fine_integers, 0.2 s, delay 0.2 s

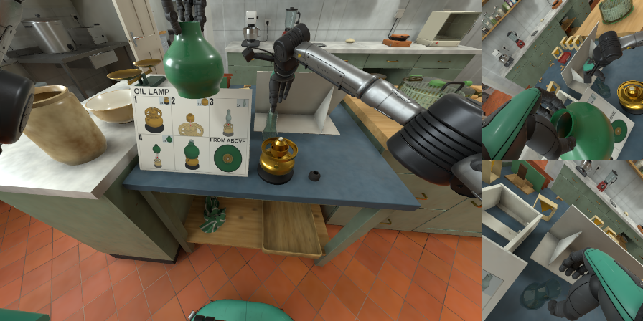R 708 -54 203, 1 0 -100, 100 -3 1, 53, tips 15 13 125, 21 80 125, 4 81 125, -12 81 122, -28 83 109. L 569 159 432, 0 -1 -100, -89 45 0, 47, tips 15 -18 124, 21 -79 125, 5 -81 126, -13 -72 122, -27 -75 109. Base. Head 5 37. Camera 141 8 460, 72 7 -69, 9 -100 -1
70825,-5425,20306,22554,21782,118,5274,1519,1278,12479,2112,8033,12549,400,8072,12533,-1243,8092,12185,-2777,8271,10931,56893,15934,43239,16411,-26734,134,4734,1513,-1756,12418,2055,-7893,12548,456,-8086,12570,-1259,-7215,12177,-2749,-7515,10909,0,0,0,898,6424

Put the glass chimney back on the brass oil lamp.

70719,-5204,16021,22559,21777,121,5276,1534,1325,12484,2107,7986,12549,470,8069,12528,-1239,8135,12187,-2769,8281,10930,56866,15907,43341,16414,-26740,133,3216,1816,-5764,11005,2003,-5401,12021,523,-6381,12066,-1173,-6897,12110,-2743,-7500,10909,-1,-1,1,898,6424
